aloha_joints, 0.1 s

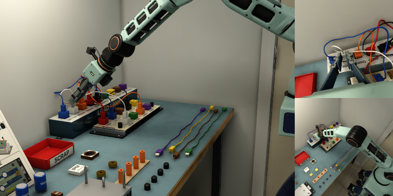R joints -21 54 -18 80 46 6 -29, 810 93 124, 71 0 -71, 0 -100 0, 16. Torso joints 378. Base. Camera 20 1166 479, 41 -87 -27, -91 -42 -1
[-0.358, 0.934, -0.322, 1.388, 0.809, 0.099, -0.512, 0.12, 0.378, 0.000, 0.000, 0.000]

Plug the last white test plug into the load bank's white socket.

[-0.354, 0.947, -0.317, 1.378, 0.806, 0.100, -0.515, 0.00, 0.378, 0.000, 0.000, 0.000]
